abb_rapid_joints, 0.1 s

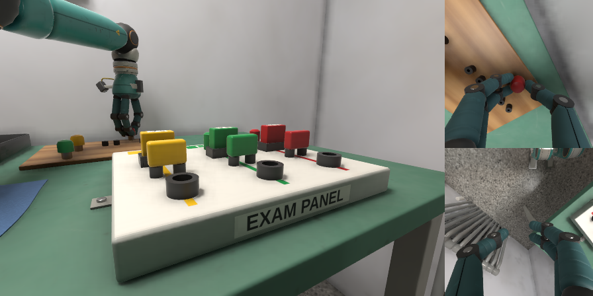R joints 150 98 -99 117 -65 95 139, 429 -305 161, -1 2 -100, 1 100 2, 34, tips 0 -26 145, 12 25 146, -12 25 147. L joints 113 60 -69 37 -92 95 9, 677 413 37, 0 1 -100, 99 11 0, 16, tips 0 17 145, 12 -17 147, -12 -16 147. Torso joints 329. Base. Head 14 12. Camera 179 23 104, 95 24 -20, 25 -97 0
T_ROB_R: MoveAbsJ [150.2,98.1,-98.6,116.6,-64.5,95.3,139.1], vmax, fine, tool0;
T_ROB_R: g_MoveTo 34.0;
T_ROB_R: Set_thumb [0.0,-26.1,145.4];
T_ROB_R: Set_index [11.5,24.9,146.4];
T_ROB_R: Set_middle [-11.5,25.2,146.5];
T_ROB_L: MoveAbsJ [112.5,60.2,-69.0,36.9,-91.6,94.8,8.7], vmax, fine, tool0;
T_ROB_L: g_MoveTo 16.3;
T_ROB_L: Set_thumb [0.0,17.1,145.4];
T_ROB_L: Set_index [11.5,-16.7,146.6];
T_ROB_L: Set_middle [-11.5,-15.9,146.8];
Set_torso [329.3];
Set_base [0.0,0.0,0.0];
Set_head [14.3,11.6];

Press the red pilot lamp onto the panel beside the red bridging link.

T_ROB_R: Set_thumb [0.0,-25.9,145.0];
T_ROB_R: Set_index [11.5,24.8,146.4];
T_ROB_R: Set_middle [-11.5,25.4,146.5];
T_ROB_L: MoveAbsJ [112.6,60.2,-69.0,36.9,-91.6,94.8,8.7], vmax, fine, tool0;
T_ROB_L: g_MoveTo 1.3;
T_ROB_L: Set_thumb [0.0,6.2,141.1];
T_ROB_L: Set_index [11.5,-8.3,143.7];
T_ROB_L: Set_middle [-11.5,-6.3,143.1];
Set_head [14.1,11.6];
